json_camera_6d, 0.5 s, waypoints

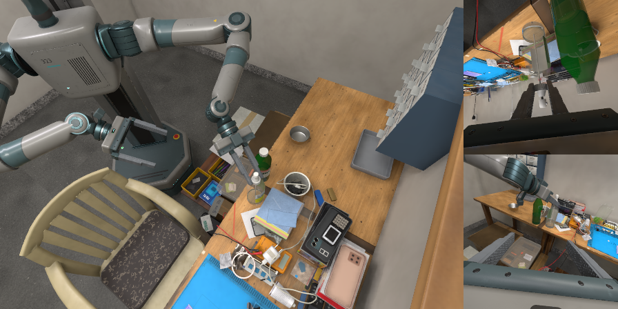R -263 -23 831, 93 30 23, -15 85 -50, 128. L 77 79 777, 48 88 1, 86 -47 21, 31. Camera 884, -7 -51 -86
{"right": {"position": [-0.263, -0.023, 0.831], "rotation": [0.349, -0.425, -0.835, -0.150, 0.854, -0.497], "gripper": 0.128}, "left": {"position": [0.077, 0.079, 0.777], "rotation": [-0.187, 0.088, 0.978, 0.855, -0.475, 0.206], "gripper": 0.031}}

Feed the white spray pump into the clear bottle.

{"right": {"position": [-0.262, -0.023, 0.831], "rotation": [0.349, -0.425, -0.835, -0.150, 0.855, -0.497], "gripper": 0.128}, "left": {"position": [0.077, 0.080, 0.779], "rotation": [-0.188, 0.080, 0.979, 0.855, -0.477, 0.203], "gripper": 0.052}}
